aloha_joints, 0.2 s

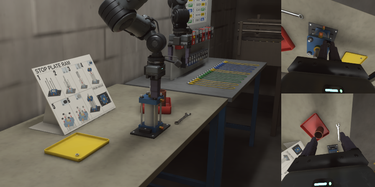R joints 82 63 -124 122 -56 -23 52, 304 -311 255, 0 0 -100, -100 0 0, 76. L joints 46 17 -94 97 -77 -44 170, 272 28 171, 0 0 -100, -7 100 0, 12. Torso joints 713. Base. Camera -311 1336 564, 43 -86 -26, -89 -45 1
[0.809, 0.293, -1.636, 1.695, -1.343, -0.761, 2.972, 0.13, 1.436, 1.100, -2.157, 2.127, -0.971, -0.406, 0.916, 0.80, 0.713, 0.000, 0.000, 0.000]

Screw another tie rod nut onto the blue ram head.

[0.848, 0.287, -1.687, 1.699, -1.309, -0.730, 2.662, 0.09, 1.436, 1.101, -2.157, 2.127, -0.972, -0.405, 0.915, 0.80, 0.712, 0.000, 0.000, 0.000]
